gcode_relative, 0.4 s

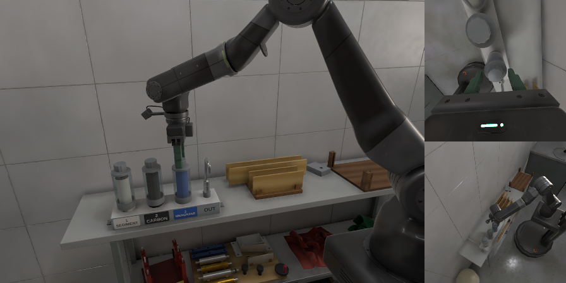R 436 453 186, 0 0 -100, 98 -20 0, 57. Base. Camera -279 491 500, 92 -18 -34, -20 -98 -3

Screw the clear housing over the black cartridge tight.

G91 G1 X-0.9 Y35.8 Z28.4 A0.2 B-0.2 C8.9 S57.1
